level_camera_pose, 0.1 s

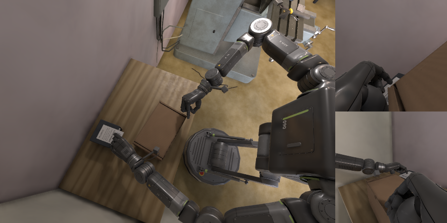R 169 695 224, -12 67 -73, -92 -35 -17, 0, tips 21 44 81, 17 47 124, 6 44 74, -10 41 66, -22 38 59. L -167 783 122, -46 77 45, 55 64 -53, 30, tips 15 -16 124, 15 -78 125, 6 -44 74, -10 -40 66, -22 -39 60. Base. Camera 869, 9 94 33, 100 -10 0
R542674306488567427408465483000t500500500i500500500m500500500r500500500l500500500 L458696280454577545555564447030t500500500i500500500m500500500r500500500l500500500 B500500500

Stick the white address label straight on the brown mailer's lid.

Ri500501501m501500501 L456696282454577545555564447022t500494500i500505500
